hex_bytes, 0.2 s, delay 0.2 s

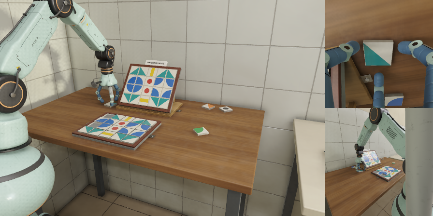R -281 444 1227, 0 100 2, -39 -2 92, 66, tips 0 -41 147, 35 21 146, -35 20 146. Base. Camera 471, 0 37 93, 100 1 0

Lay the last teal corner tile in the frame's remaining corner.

7FE7FD833800800800875800800800800800800800800800800800800
